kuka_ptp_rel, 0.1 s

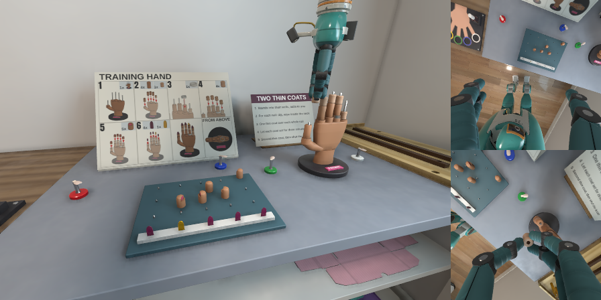R joints 87 89 -68 89 -81 90 -106, 491 -442 223, 3 -2 -100, 61 -79 4, 5, tips 0 -11 145, 12 13 146, -12 10 146. L joints 129 28 -69 69 -67 105 -15, 435 -66 406, 0 0 -100, 0 -100 0, 126, tips 0 75 145, 12 -74 147, -12 -74 147. Torso joints 460. Base. Head -28 22. Camera 189 -44 264, 82 -44 -37, -47 -88 0

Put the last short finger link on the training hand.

R: PTP_REL {A1 0.30, A2 0.44, A3 0.64, A4 -4.82, A5 -0.16, A6 1.50, A7 -8.83}
R: GRIP(0.0)
